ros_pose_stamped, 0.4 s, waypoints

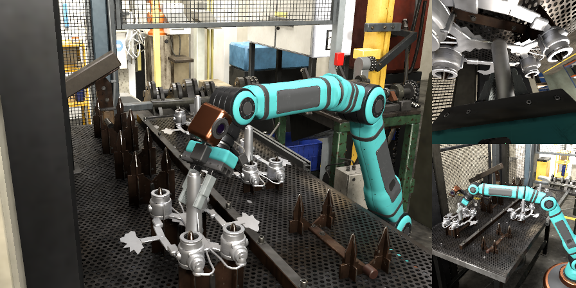R 435 899 1056, 17 58 -79, -96 29 0, 32. Camera 33 1710 1480, 37 -87 -31, -92 -40 1
pose: {position: {x: 0.4346, y: 0.8992, z: 1.0562}, orientation: {x: -0.565, y: 0.761, z: 0.192, w: 0.257}}
gripper: {position: 0.0317}

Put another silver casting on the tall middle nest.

pose: {position: {x: 0.4348, y: 0.8999, z: 1.0532}, orientation: {x: -0.565, y: 0.761, z: 0.192, w: 0.255}}
gripper: {position: 0.0754}
